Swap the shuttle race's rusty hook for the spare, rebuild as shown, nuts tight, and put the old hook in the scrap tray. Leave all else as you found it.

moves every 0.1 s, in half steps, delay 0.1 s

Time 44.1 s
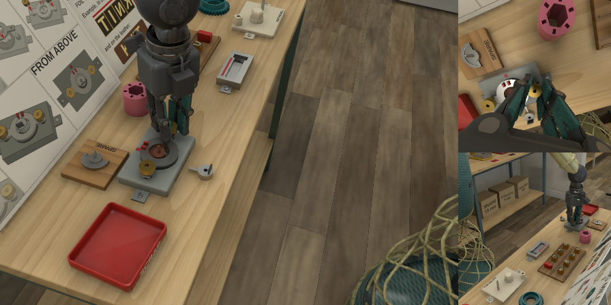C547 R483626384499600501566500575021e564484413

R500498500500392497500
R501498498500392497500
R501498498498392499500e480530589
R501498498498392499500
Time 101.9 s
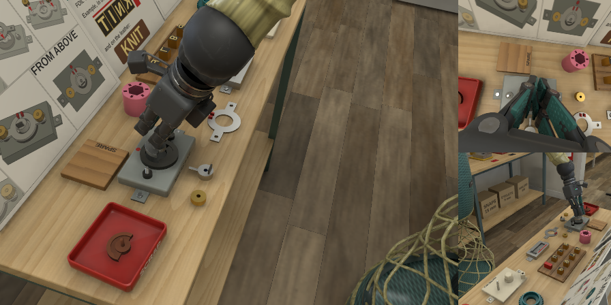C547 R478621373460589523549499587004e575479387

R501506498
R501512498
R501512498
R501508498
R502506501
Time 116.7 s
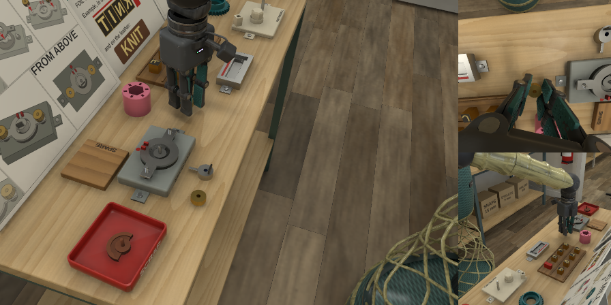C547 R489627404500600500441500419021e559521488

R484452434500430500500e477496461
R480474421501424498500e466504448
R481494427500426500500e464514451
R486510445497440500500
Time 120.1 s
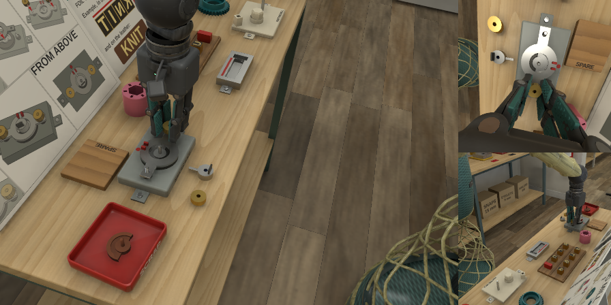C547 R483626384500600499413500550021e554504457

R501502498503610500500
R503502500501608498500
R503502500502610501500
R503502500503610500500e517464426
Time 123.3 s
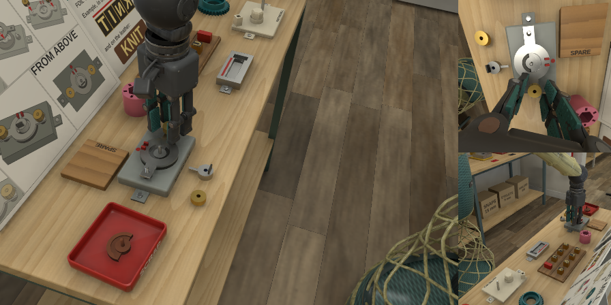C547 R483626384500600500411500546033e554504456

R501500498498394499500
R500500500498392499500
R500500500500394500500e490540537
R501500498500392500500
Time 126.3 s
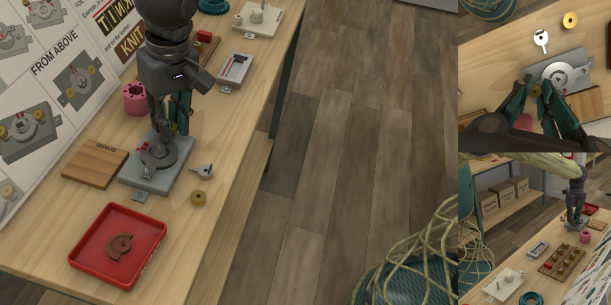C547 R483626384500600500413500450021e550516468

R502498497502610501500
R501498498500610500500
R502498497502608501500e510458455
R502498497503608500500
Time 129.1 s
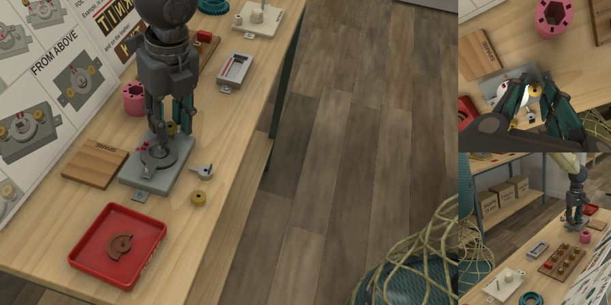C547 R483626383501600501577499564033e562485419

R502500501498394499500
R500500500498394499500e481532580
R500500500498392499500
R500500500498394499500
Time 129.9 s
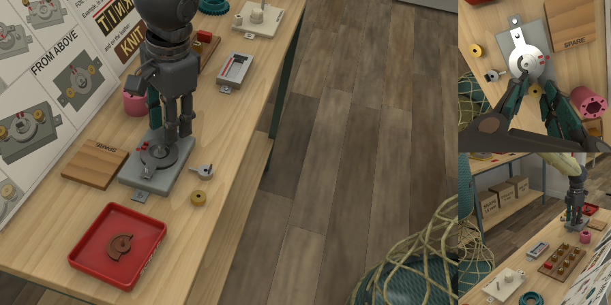C547 R483626384500600501429500571033e555500451

R501500498498394499500
R500500500498394499500e488542543
R501502498500392500500
R500500500500392500500e490542537
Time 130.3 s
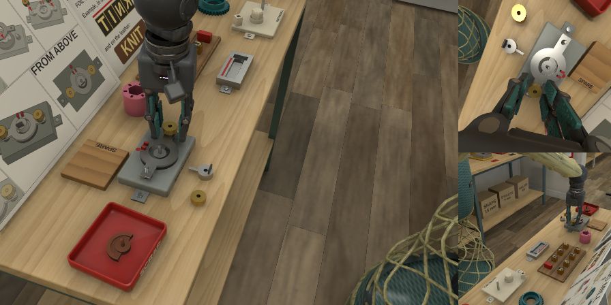C547 R483626384501600500400501496033e552509462

R501500498498392499500
R501500498498394499500
R501500498498394499500e493536527
R501500498500396500500
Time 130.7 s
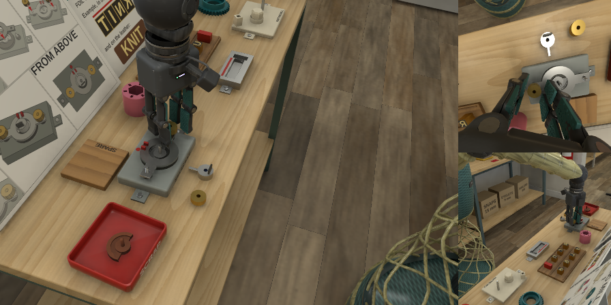C547 R483626383500600500443500418033e550519471

R500500500500396500500e494534522
R500498500498398499500
R500500500498420499467
R501500498500460500500
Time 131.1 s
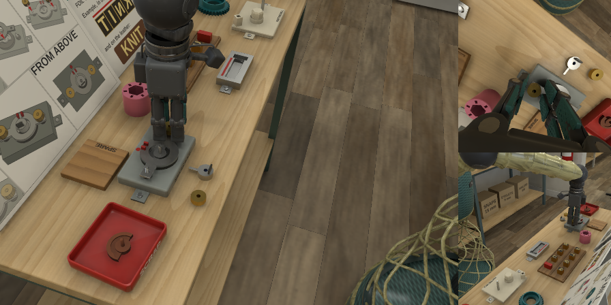C547 R483626384500600500512500401031e549525475

R501500498500488500500
hold
R501500498500500500500
hold
hold
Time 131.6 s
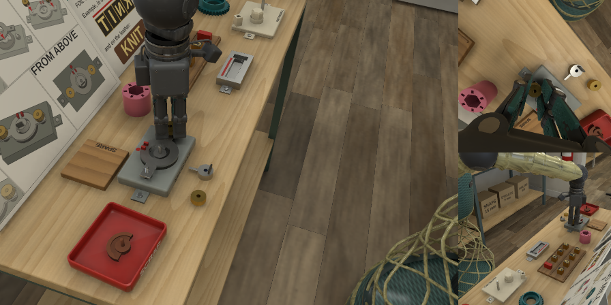C547 R483626384500600500518500402021e549526475

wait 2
R502500497500544500500e501492496
R502500497500588500500
R502500497500604500500e506472482
R502500497502606501500
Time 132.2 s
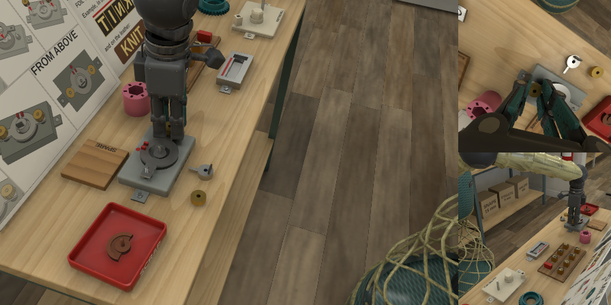C547 R483626384500600500485500401021e549523474

R502500497502606501500e505470476
R502500497502604501500
R502500497500606500500
R502500497500610500500e508464469
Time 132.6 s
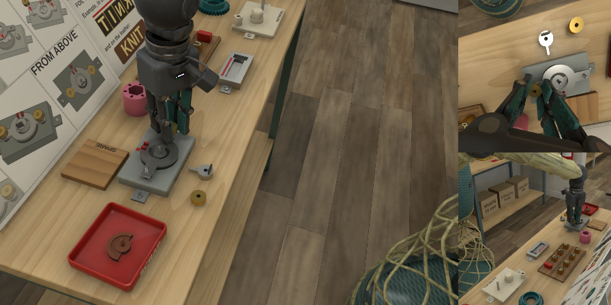C547 R483626384500600500413500450021e551514467

R502500497500610500500
R501500498502610501500e509460460
R502500497503610500500
R502500497501610498500
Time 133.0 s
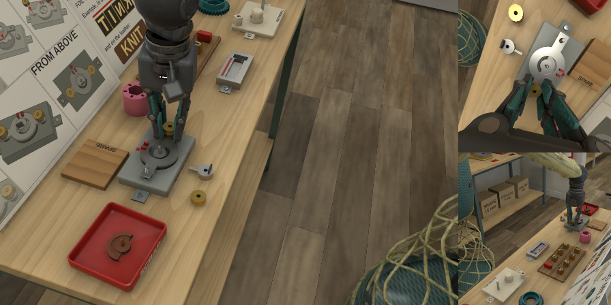C547 R483626384500600500402500520021e552508461

R502500497500612500500e513456448
R501500498502610501500
R501500498503610500500e513458438
R502500497503610500500
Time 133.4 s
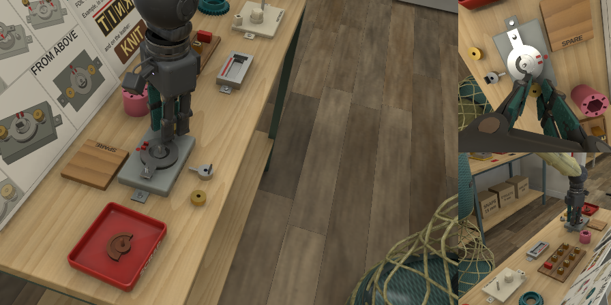C547 R483626384500600500450500586021e555499450

R502500497502610501500e517460429
R501500498502610501500
R501500498503610500500
R501500498503610500500e517472419
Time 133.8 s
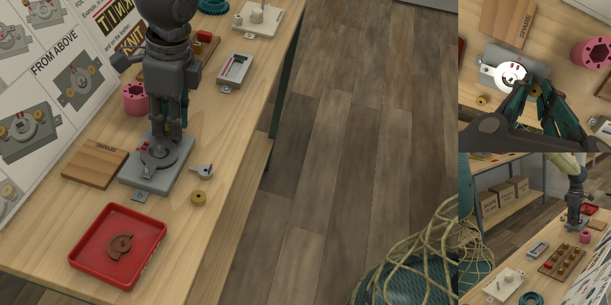C547 R483626384500600499530501595021e558491436

R501500498503608500500
R501500498503608500500
R501500498503608500500e518484414
R501500498503610500500
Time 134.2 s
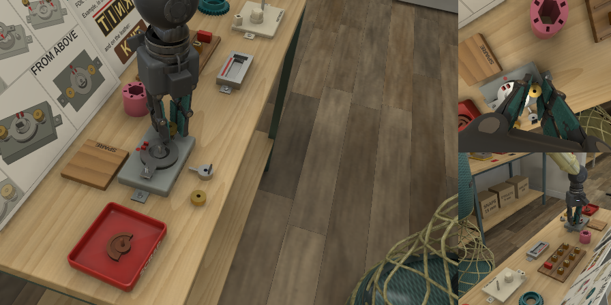C547 R483626384500600500595500532021e563484414

R501498498502610501500
R501498498503606500512e518496417
R501498498503572500500
R501498498502524501500
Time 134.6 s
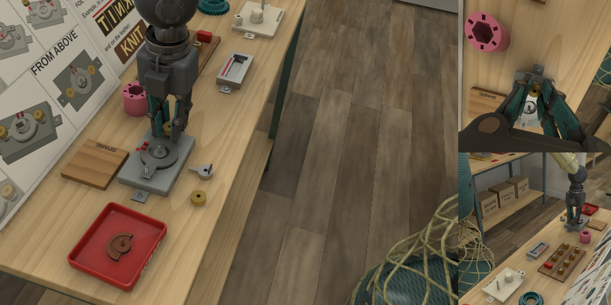C547 R483626383501600500589499454031e566483398

R502500501500468500500
R500500503500420500500
R499500502500398500500e483504577
R501500498500392500500
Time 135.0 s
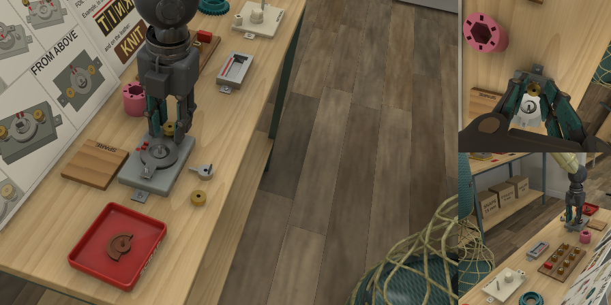C547 R483626384500600500597500477033e565483403

R501500498500392500500
R500500500498392499500e480518585
R500500500498394499500
R499500502500392500500e479526584
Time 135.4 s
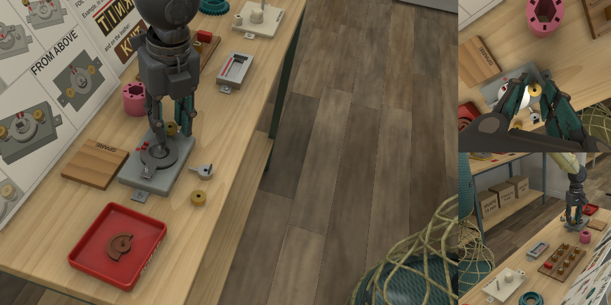C547 R483626383500600500583500556033e562486421

R501500498500394500500
R501500498498394499500
R501500498498392499500e481538573
R500500500500392500500
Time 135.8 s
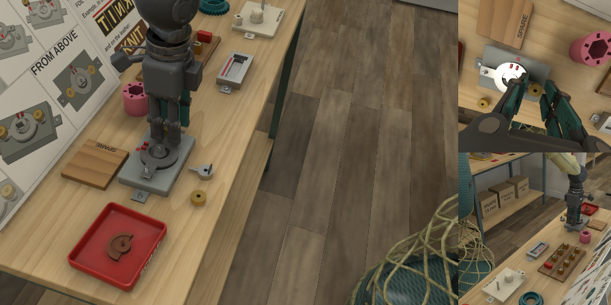C547 R483626383500600500515500599033e558492438

R500500500500394500500e483542564
R501500498498392499500
R500500500498392499500
R500500500500394500500e486544549
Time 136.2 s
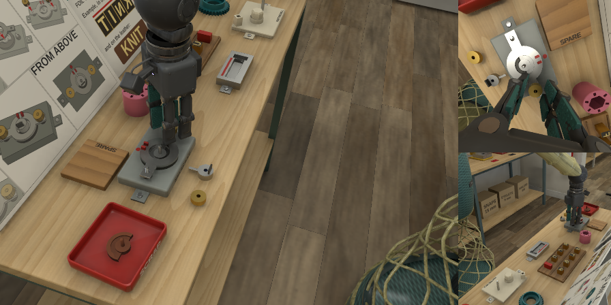C547 R483626384500600500429500571033e553503456

R501500498500394500500
R501500498498392499500
R501500498498392499500e489542539
R501500498500392500500
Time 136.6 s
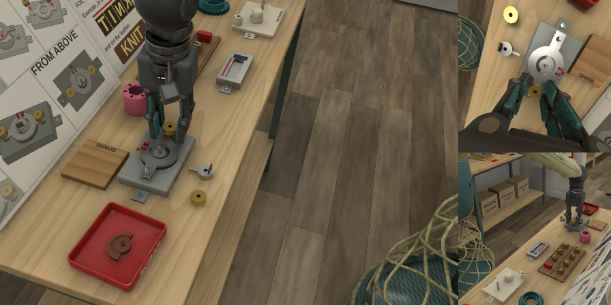C547 R483626384500600500400500507033e552510463

R500500500500394500500e492538531
R501500498498396499500
R500500500498398499500
R500500500500398500500e494534522
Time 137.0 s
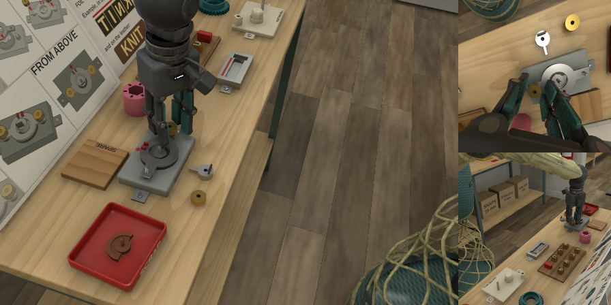C547 R483626384501600500427501432033e550518470

R501500498500398500500
R501500498498398499500
R500500500498416499467e497524518
R501500498500454500500
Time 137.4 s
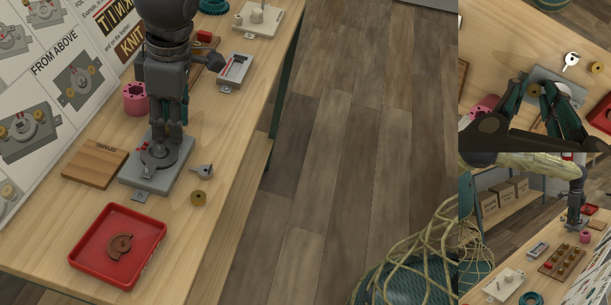C547 R483626384500600500496500400033e549525474

R501500498500486500500
hold
hold
hold
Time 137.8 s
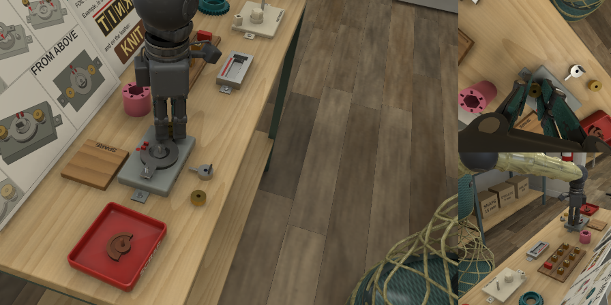C547 R483626384500600500518500402021e548527475

hold
R502498497500544500500
R502498497500590500500e505476486
R502498497502604501500
R502498497502604501500e506470482
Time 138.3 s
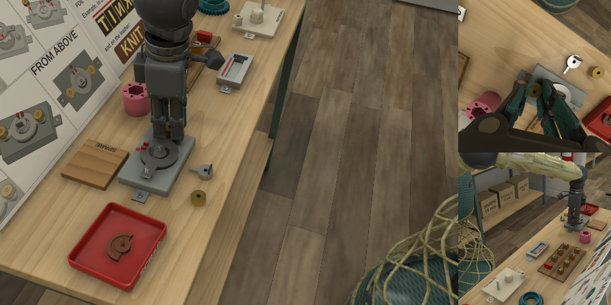C547 R483626384501600500485500401021e549524474

R502498497502606501500
R502498497500608500500e506466475
R502498497502608501500
R502498497502608501500e508462469
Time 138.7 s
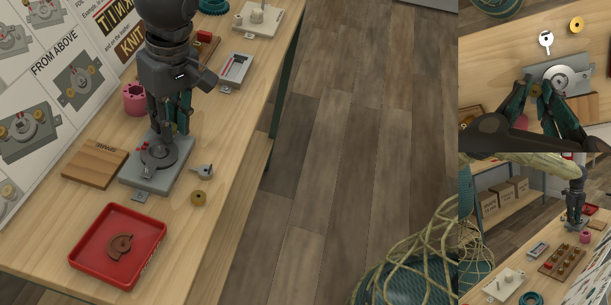C547 R483626384500600500419500442021e550518469

R502498497500610500500
R501498498500612500500e510460463
R502498497502612501500
R502498497503610500500e511458454
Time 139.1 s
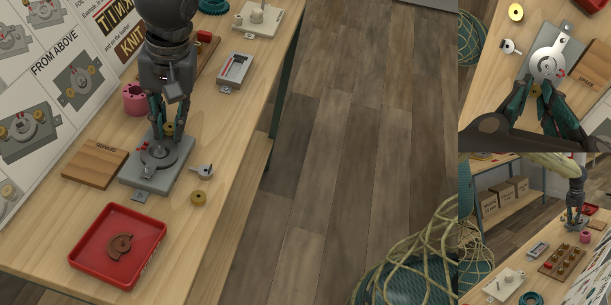C547 R483626384500600500402500520021e552509462

R502498497503610500500
R501498498502610501500
R501498498502610501500e515456439
R501498498502610501500
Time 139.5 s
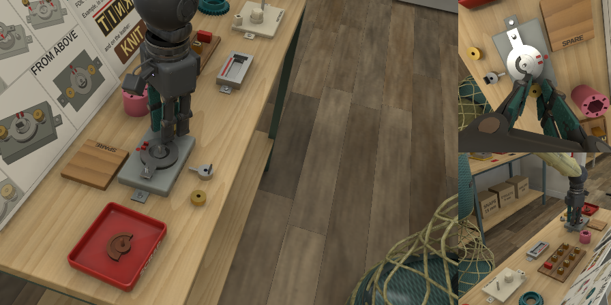C547 R483626384500600500459500591021e555498448

R501498498502610501500e516460430
R502498497503608500500
R501498498503610500500
R501498498503610500500e519468420
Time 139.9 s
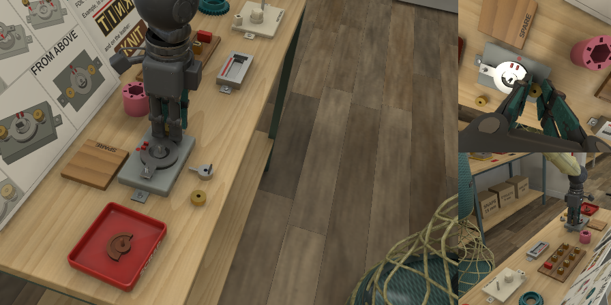C547 R483627384500600499540500592021e559490433

R501498498503608500500
R501498498503608500500
R501498498503610500500e520482415
R501498498503608500500
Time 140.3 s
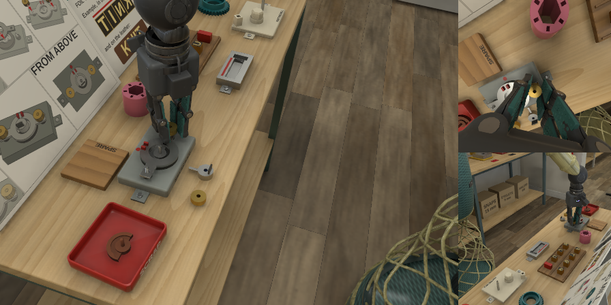C547 R483627384500600499595500532021e563485416

R501498498503608500500
R501498498503608500512e518494414
R501496498503574500500
R500498500502524501500
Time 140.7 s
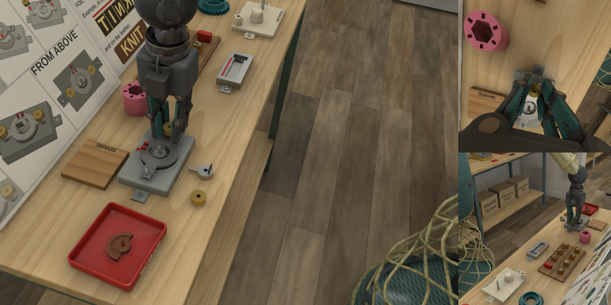C547 R483626383500600500589500454033e566483400

R500500503500468500500
R502500501500422500500
R500500500500398500500e483506577
R500500500500392500500
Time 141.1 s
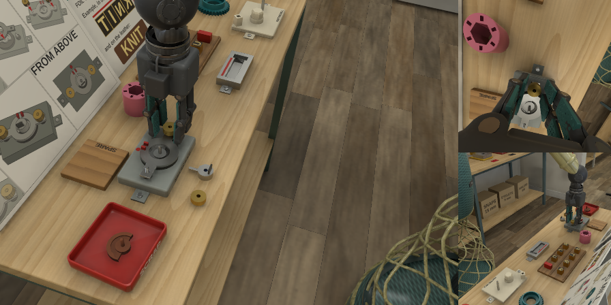C547 R483626383500600500597500476033e565483405

R500500500500392500500
R500500500498392499500e479518584
R501500498500394497500e479524586
R500500500500394500500
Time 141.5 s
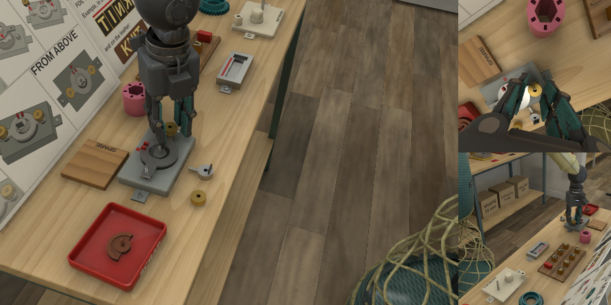C547 R483626383500600500583500556033e561486423

R500500500500392500500
R501498498498392499500e481534577
R501500498498392499500
R499502502500394500500e484542570
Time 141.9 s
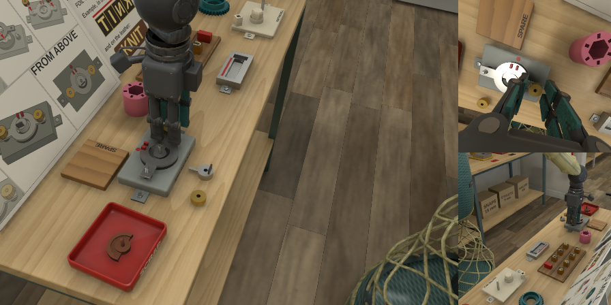C547 R483626383500600500515500599033e557493440

R500500500500394500500
R501500498498392499500
R501500498498392499500e486542554
R501502498500392500500
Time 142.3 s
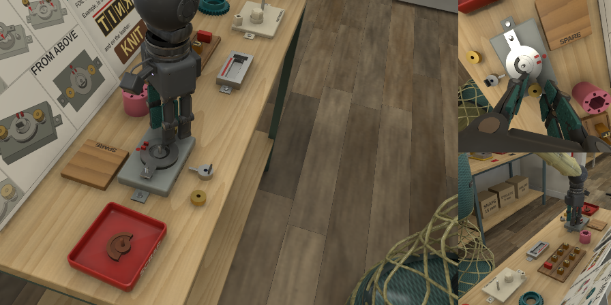C547 R483626383500600500429500571033e553504457

R500500500500394500500e489542546
R501500498498394499500
R501498498498394499500
R501500498500392500500e491540533
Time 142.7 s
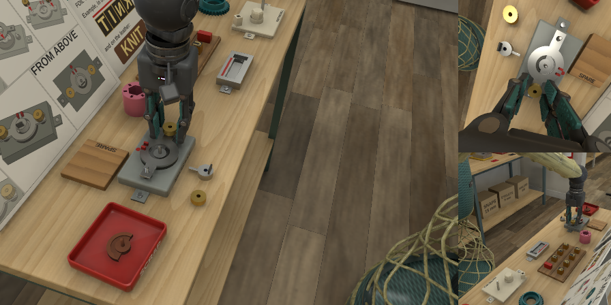C547 R483626384500600500400500507033e551511464

R501500498500394500500
R500502500498396499500
R500498500498396499500e494534525
R501500498500398500500
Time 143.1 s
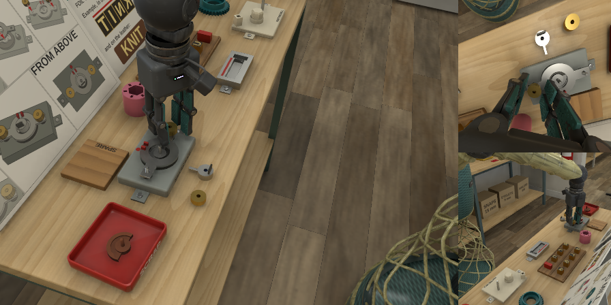C547 R483626384500600500434500425033e549521472

R501500498500398500500e495532521
R501500498498398499500
R500500500498416499467
R500500500500454500500
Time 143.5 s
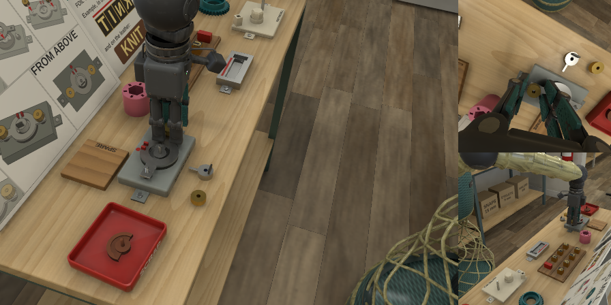C547 R483626383500600500497500400033e548526475

hold
R502498497500498500500
hold
hold
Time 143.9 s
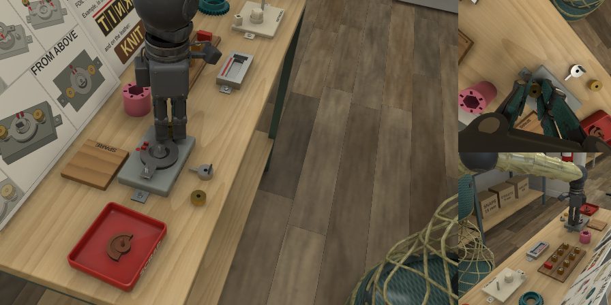C547 R483627384500600500518500402021e548527475

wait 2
R502498497500546500500e501494496
R502498497500590500500
R502498497502604501500e505472484
R502498497502604501500
